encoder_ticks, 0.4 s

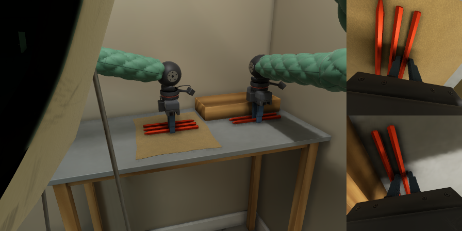R joints 20 46 -25 75 49 -82 -91, 739 -600 14, 0 0 -100, -99 -12 0, 22. L joints 59 -1 -97 68 62 -73 -9, 699 -252 16, 0 0 -100, -99 -11 0, 22. Torso joints 945. Base. Camera -127 -214 400, 93 -5 -37, -8 -100 -5
2280,2566,1768,2906,2606,1112,1012,22,2721,2041,941,2819,2757,1219,1944,22,945,0,0,2048

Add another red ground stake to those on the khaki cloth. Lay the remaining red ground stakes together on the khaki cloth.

2281,2576,1772,2928,2613,1094,1022,22,2732,2049,949,2844,2760,1202,1953,22,945,0,0,2048
